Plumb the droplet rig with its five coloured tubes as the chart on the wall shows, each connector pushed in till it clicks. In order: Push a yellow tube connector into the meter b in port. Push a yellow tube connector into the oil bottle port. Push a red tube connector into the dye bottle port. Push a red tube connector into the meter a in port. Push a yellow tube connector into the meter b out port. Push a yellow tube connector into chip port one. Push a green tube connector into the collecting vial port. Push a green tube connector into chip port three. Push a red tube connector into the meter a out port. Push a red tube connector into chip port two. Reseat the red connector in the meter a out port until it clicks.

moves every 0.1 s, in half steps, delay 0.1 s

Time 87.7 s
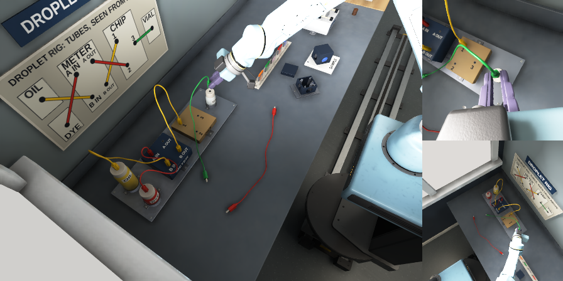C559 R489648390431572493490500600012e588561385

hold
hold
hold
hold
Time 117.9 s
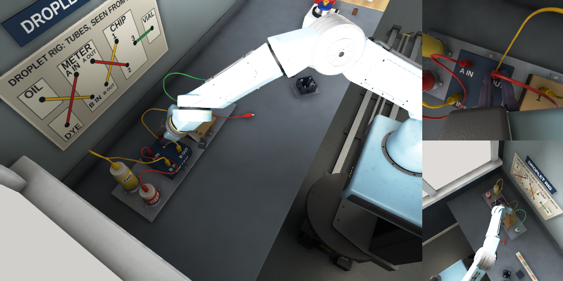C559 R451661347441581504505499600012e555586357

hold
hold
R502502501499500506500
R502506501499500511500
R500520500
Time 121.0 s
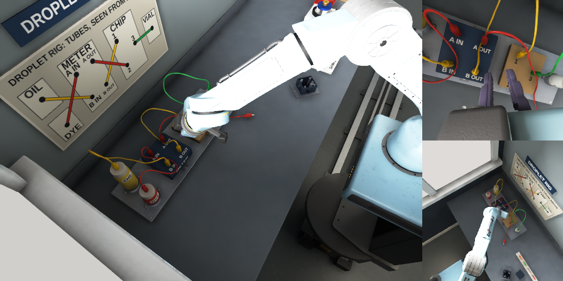C559 R471652347458587527507474596022e564571346

R604500518514504447500
R612508521509502447500
R612512526505502447500
R610518534499504445500
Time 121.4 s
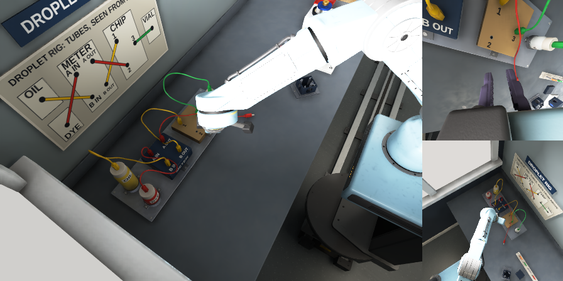C559 R493652351492592538497462592022e568566344

R599522539494504446500
R585528551489504444500
R568530558482506443500
R537534562474508448500
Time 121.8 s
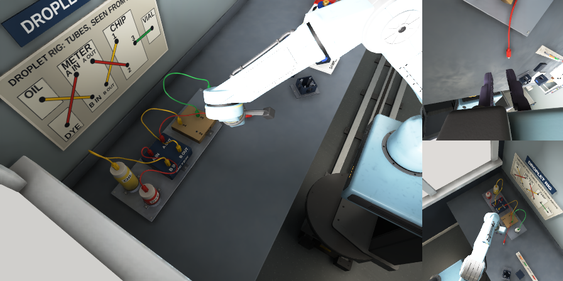C559 R514655360530589534485469594022e568567349

R512534559470508455500
R495532548471506467500
R489530532477506478500
R492522518488504488500
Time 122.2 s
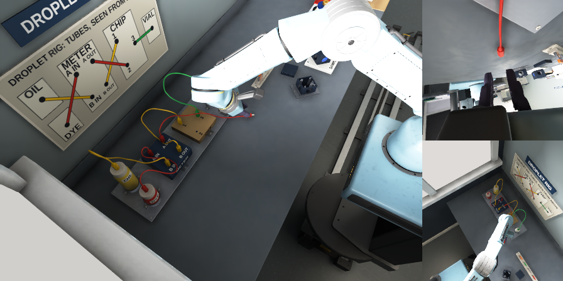C559 R518663372559579515484493598022e559581360

R496516509
R499508502498500499500
R500502500
hold
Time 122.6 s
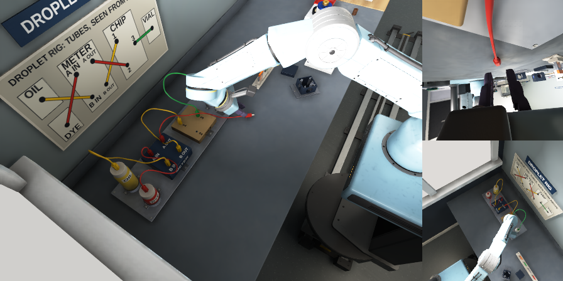C559 R517666374564577509485500599022e556587363

hold
hold
R505510503
R512518503500498500500
R515526505
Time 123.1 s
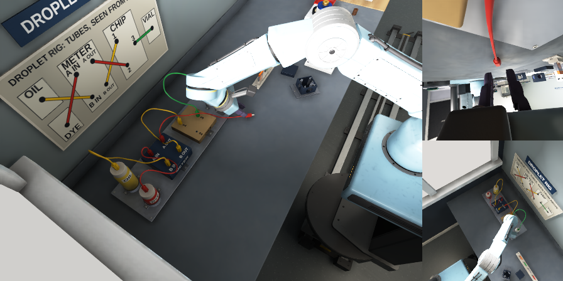C559 R518667375564577509485500599022e556587363

R516528503500498500500
R512522503
R505512503
R502506501
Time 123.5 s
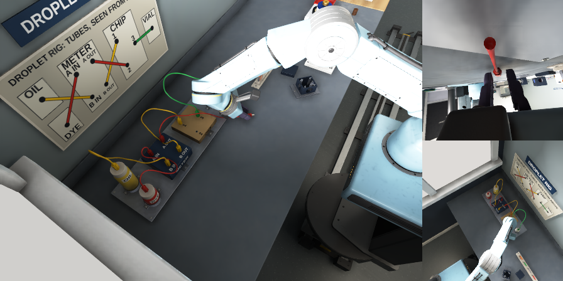C559 R521672375564576510484500599022e556588364

hold
hold
R500498500500500500478
hold
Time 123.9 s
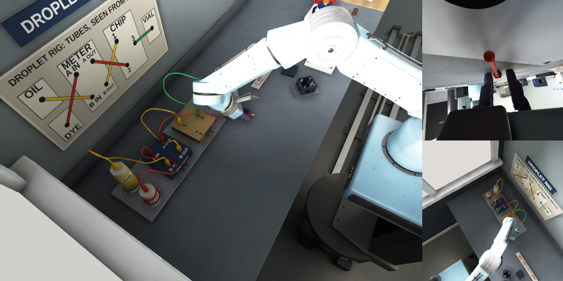C559 R521673375563577510484500599022e556588364

hold
hold
hold
hold
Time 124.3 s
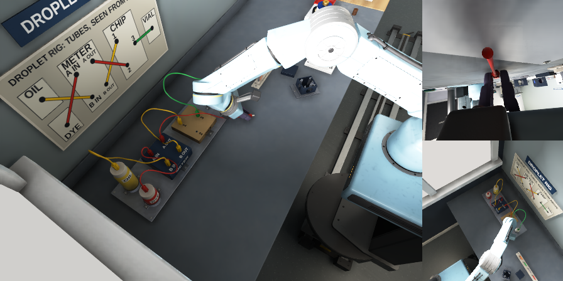C559 R521673375564577510484500599013e556588364

hold
hold
R501490498496502503500
R500476496489504504500
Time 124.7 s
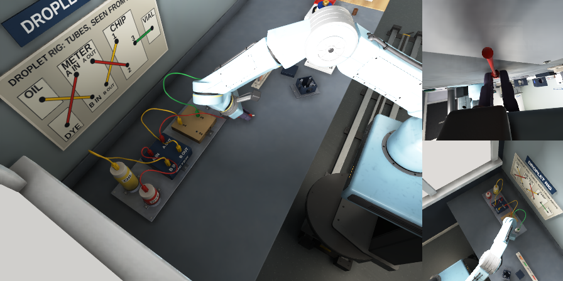C559 R521673375564577510484500599012e556588364

R500458491475508511500
R494446484462510520500
R487434476455514530500e553450556
R476432467455514539500
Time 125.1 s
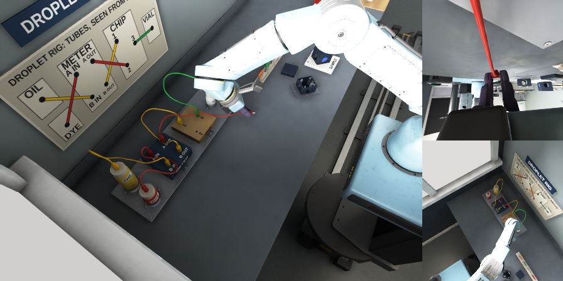C559 R521665373557582494488516598012e562581370

R460434464461514546500
R445436461466514550500
R435446465473512554500
R426452470480512557500
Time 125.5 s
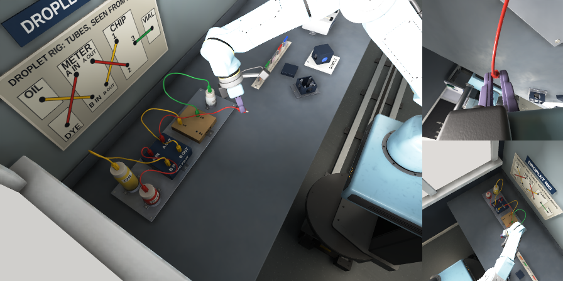C559 R513651366527589464488540591012e573571378

R420464474487512556500
R416476476491514558500
R421492481497514558500
R427504486504514557500
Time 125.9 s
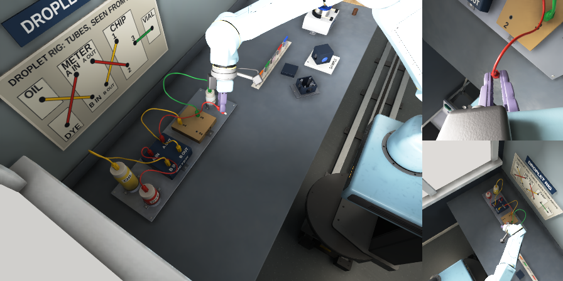C559 R496643360487588454478543587012e579567381

R438520491511514552500
R450530494517516548500
R462534496520516542500
R473534496522514534500
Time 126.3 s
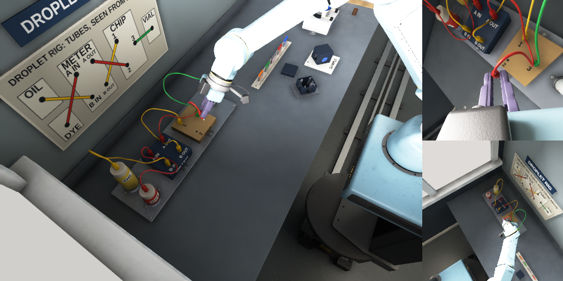C559 R483646358450578463473527593012e580567383

R483536499522512528500
R489532499520510523500
R494532499516508514500
R494534499511506510500
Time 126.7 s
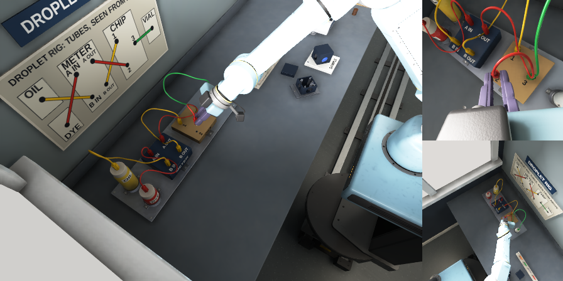C559 R478653357431570480477506597012e578567380

R496528500
R499518502
R500510500502500501500
hold
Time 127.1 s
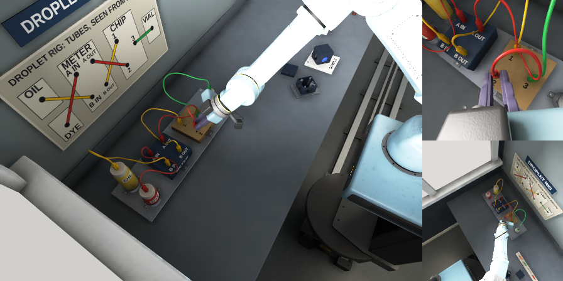C559 R478658357428567485480500598012e574570378

hold
hold
hold
R500506500
R500514500
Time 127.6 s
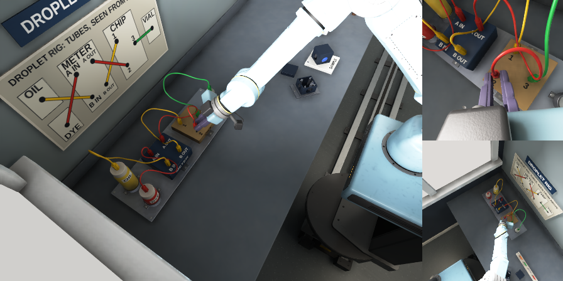C559 R477659357427567485480500598012e574570378

R500520500
R500520500
R501516503
R500518500
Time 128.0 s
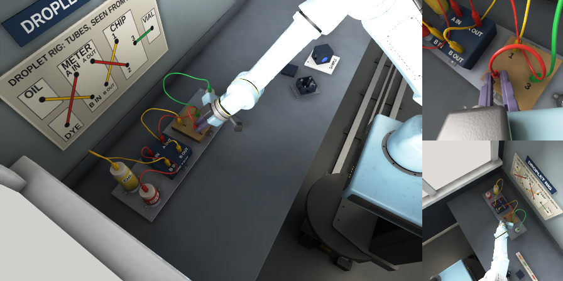C559 R478662357427567485480499598012e573572379

hold
hold
hold
R500524500498500495500
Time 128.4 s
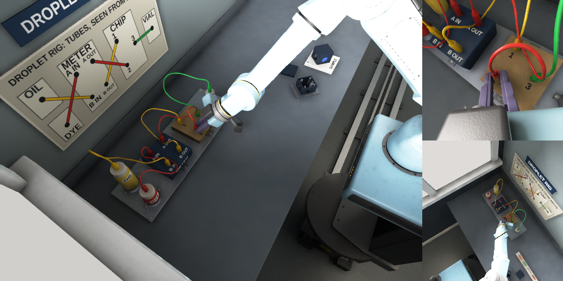C559 R478663357426566485480499598012e572572379

R498532499499500493500
R497540501500500491500
R497546501499500488500
R497546501
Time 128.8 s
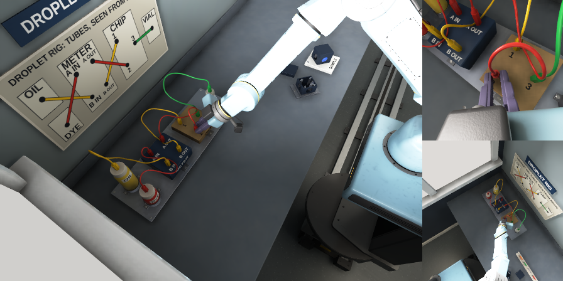C559 R477664357427567486480498598012e572573379

R498536499
R500524500498502495500
R500512500497500496500
R500504500499500497500
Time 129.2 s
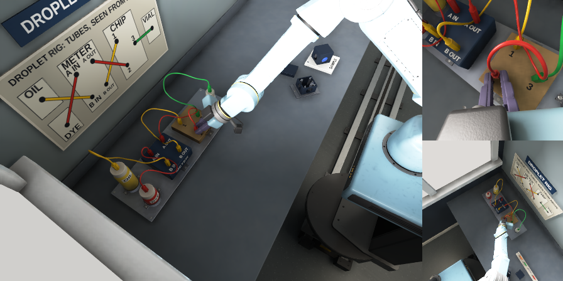C559 R477665357427567486480499598012e572574379

R500498500
hold
hold
R501498498500500500510
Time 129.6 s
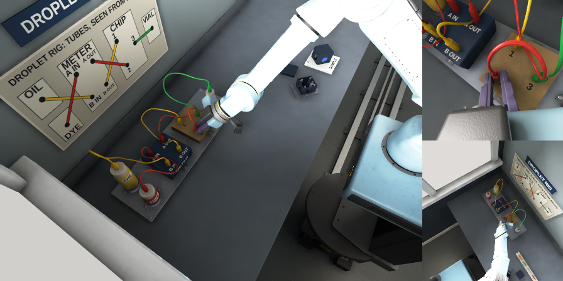C559 R477665357428567485480500598012e572573379

hold
R501498498
R501498498
R507494499
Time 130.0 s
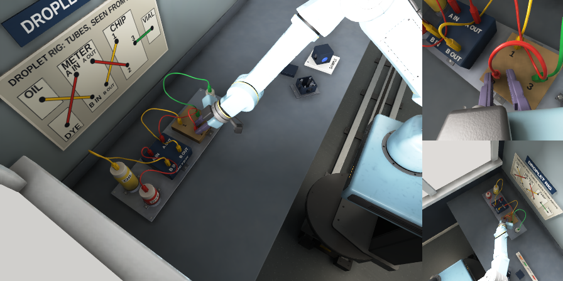C559 R478664357427567485480500598022e572573379

R513488501
R526474506
R538462509
R552450511
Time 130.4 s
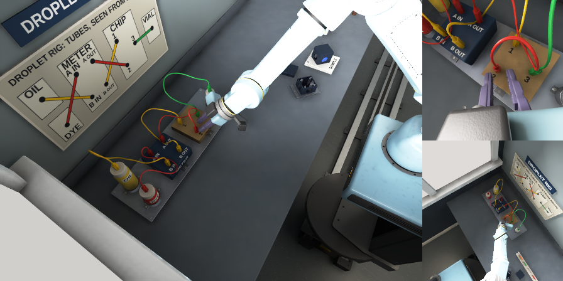C559 R482660357427567485480500598022e575570379

R560444513
R568440514
R575436515
R576440516
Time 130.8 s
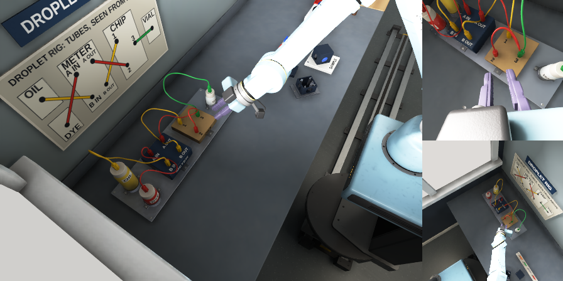C559 R495647360427567486480500598022e589559381

R573444514
R558456512
R536474508
R515490505
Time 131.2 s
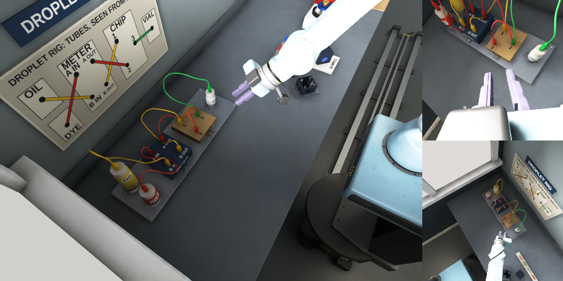C559 R509636363427567486480500598022e606549381

hold
hold
hold
R486494496499498502500
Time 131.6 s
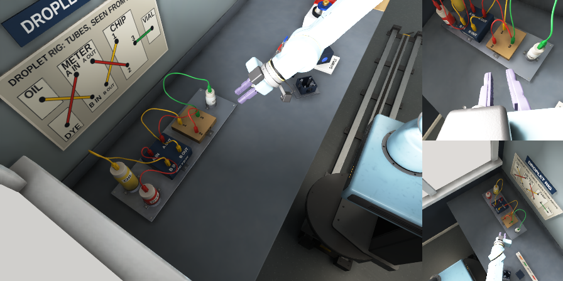C559 R510636364427567485480500598022e609548382

R468488489500496504500
R436474481504494511500
R411460474505492513500
R399460470506492511500
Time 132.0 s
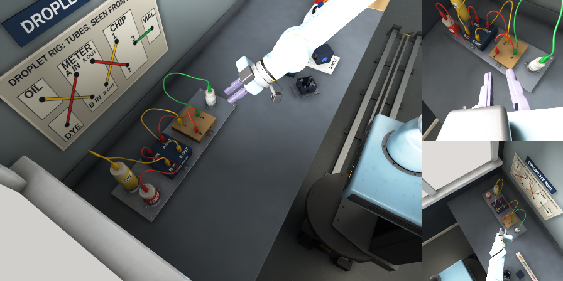C559 R501631361425564484477497597022e605549381

R399470470505494509500
R405488471505496504500
R411512474504498497500
R413540475502500492500
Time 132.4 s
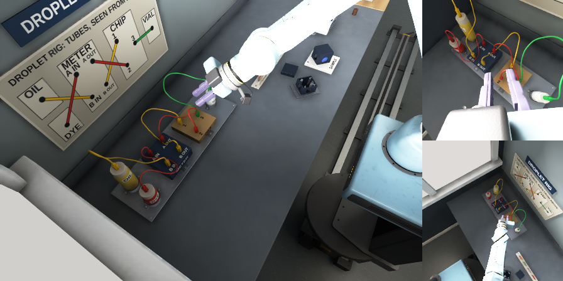C559 R479627355423561482472493596022e591554375

R415564474499500488500
R424582478498502486500
R438588482496504485500
R454582485495504487500
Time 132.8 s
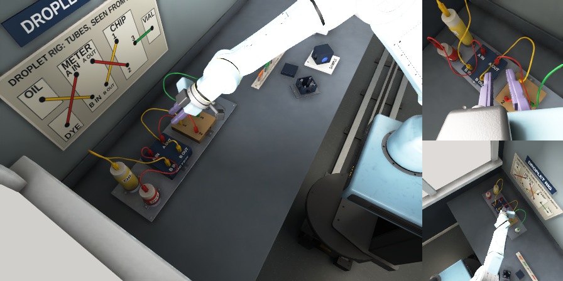C559 R462641349429568482472496596022e573566367

R470566493498502490500
R484540497
R494522499499500497500
R498510499
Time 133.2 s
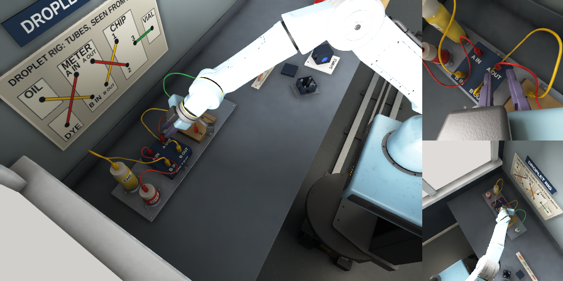C559 R456654348433572482473500596022e562577364

hold
hold
hold
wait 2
R496508500
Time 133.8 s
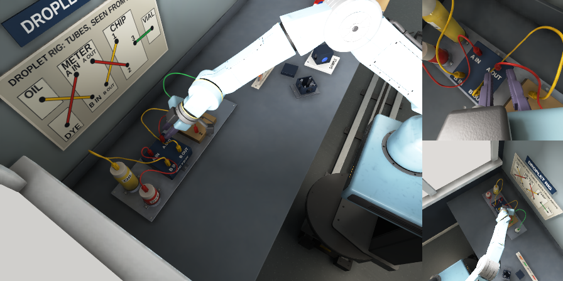C559 R456654347433572481473500596022e562578364

R489516499
R483524499
R481526498
R487522499
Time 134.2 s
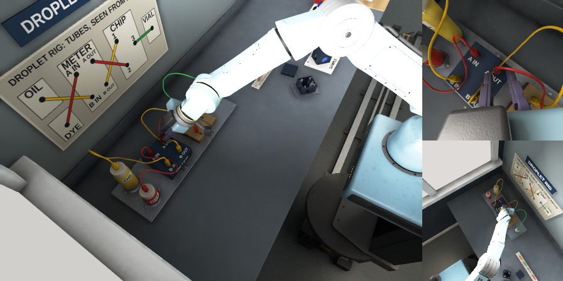C559 R454658347433572481473500596022e560581364

R494512499
hold
hold
R500500500500500500478
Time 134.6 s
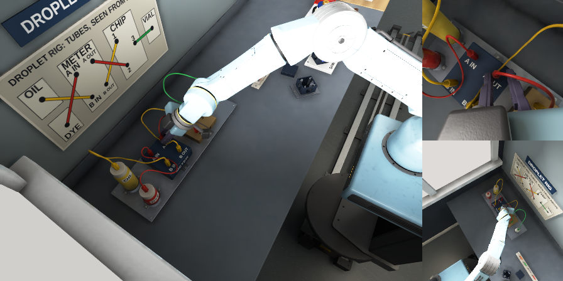C559 R452661347433572481473500596022e558584364

hold
hold
hold
hold
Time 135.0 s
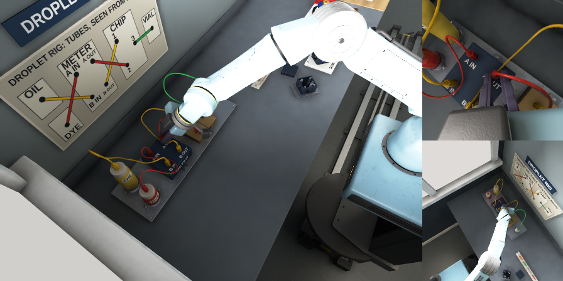C559 R452661347433572481473500596012e558584364

hold
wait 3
R501496498
R501492498
R501486498
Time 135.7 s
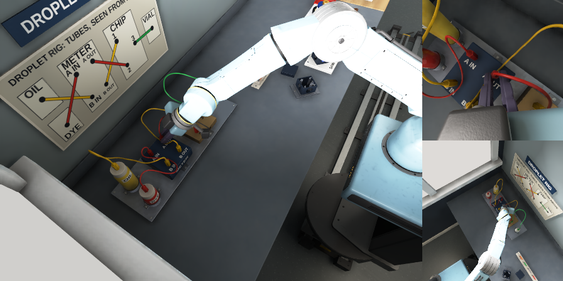C559 R452661347433572481473500596011e558584364

R501478498
R501470498
R501460498
R501454498
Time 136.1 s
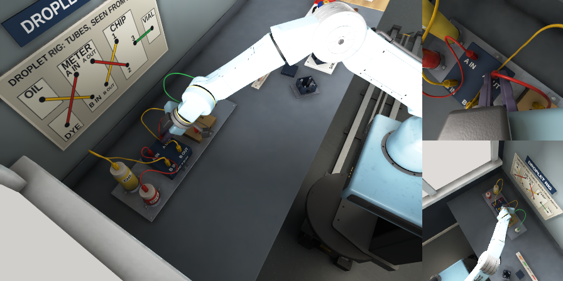C559 R452660347435574481473501596011e558584363

R502448496
R502456496
R499494502
hold
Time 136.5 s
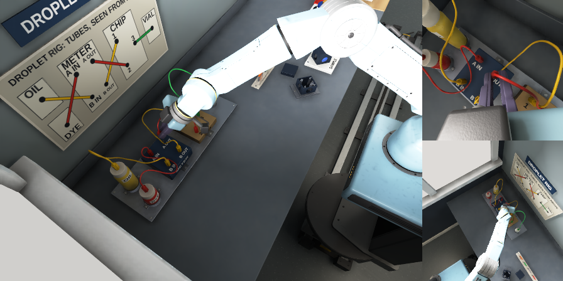C559 R452653347433572481473500596011e560580363

hold
hold
R500500500
hold
R502500501
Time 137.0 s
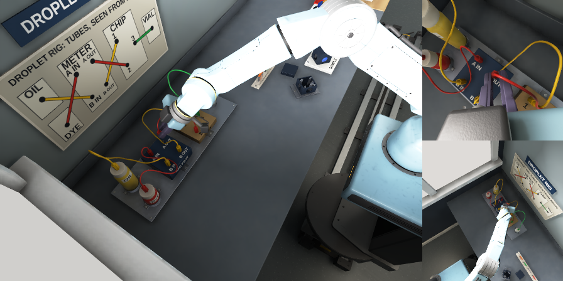C559 R452653347433572481473500596011e560580363

R508502506
R516502512
R526502521
R534502527
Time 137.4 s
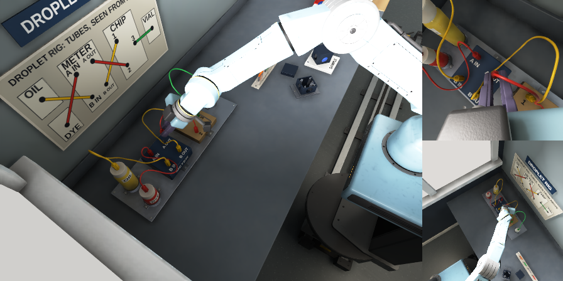C559 R455653349433572481473500596011e561579364

R537502529
R536504528
R529504522
R521502516
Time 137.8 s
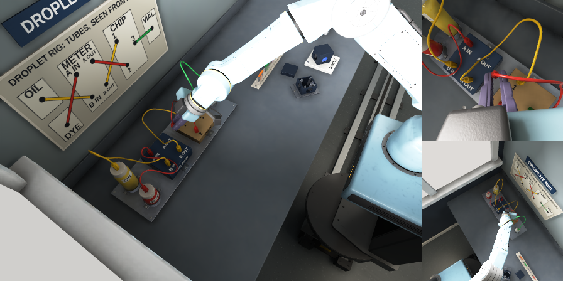C559 R462654355433572481473500596011e566575371

R512502508
hold
R500500500
hold
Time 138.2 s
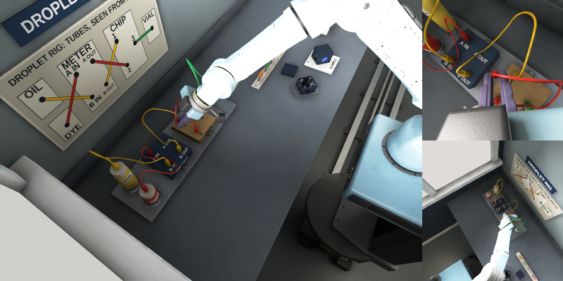C559 R464654356433572481473500596011e568574373

hold
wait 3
R493504492501500498500
R482508483
R472514474503500499500
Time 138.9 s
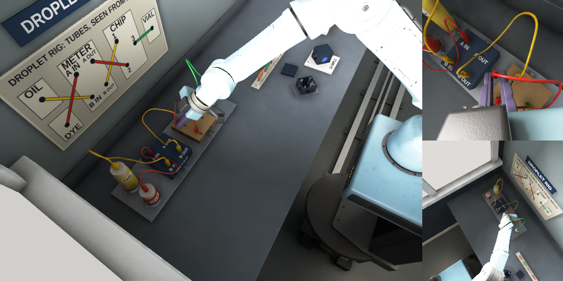C559 R463654355434572481473500596011e568574372

R471516471504502497500
R472512469
R472508469503500499500
R474506475
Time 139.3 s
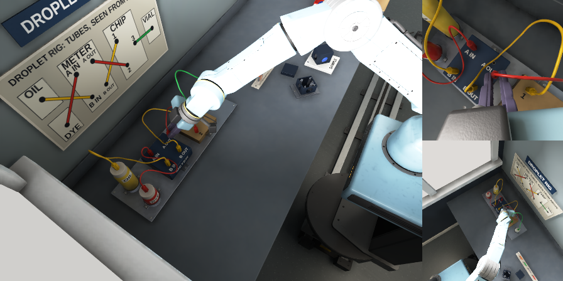C559 R457657349435574483474499596011e562578365

R477502474
R481500475
R482500478
R482500478
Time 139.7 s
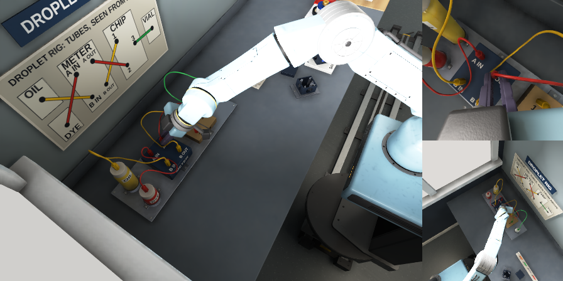C559 R452658344435574483473498596011e558582359

R486500482
R494500495
R503498512
R508494526
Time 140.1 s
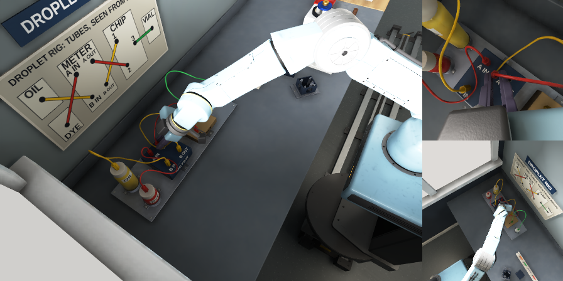C559 R450658341435574483473498596011e557584356

R510490527
R509490524
R505490518
R502494510
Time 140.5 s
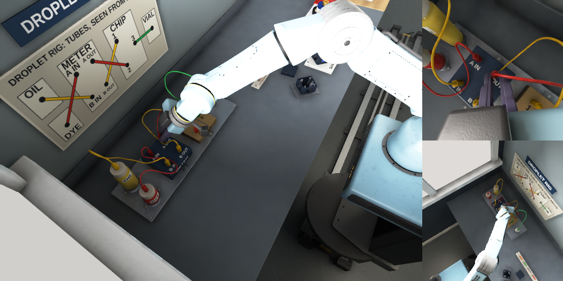C559 R452656347435574483473498596011e558582360

hold
hold
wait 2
R499504506
R497508512
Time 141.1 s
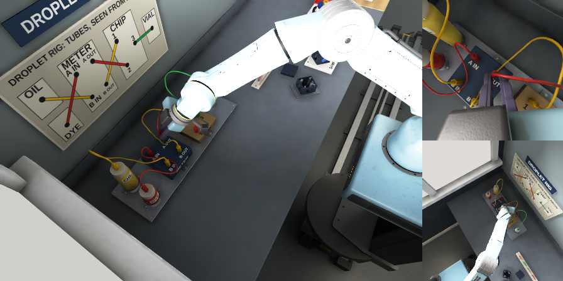C559 R452655347435574483473498596011e559582361

R496510514
R496512509
R496510500
R492506489
